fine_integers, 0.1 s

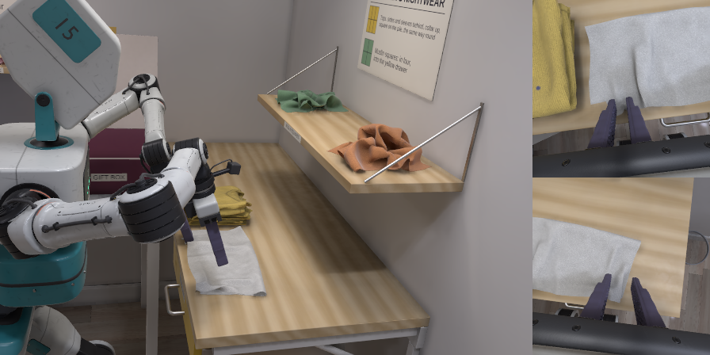R 439 -144 896, 30 0 -95, 0 -100 0, 37. L 398 105 817, 35 0 -94, 0 -100 0, 19. Base. Camera 218 -1171 1504, 27 89 -36, 96 -26 9
43926,-14392,89639,-31032,30,-4815,3681,39831,10535,81657,-30923,5,-5518,1896,0,0,0

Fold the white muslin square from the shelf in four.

43949,-14392,89632,-31032,29,-4811,3681,39834,10136,81458,-30939,19,-5483,1397,-7,-1,0
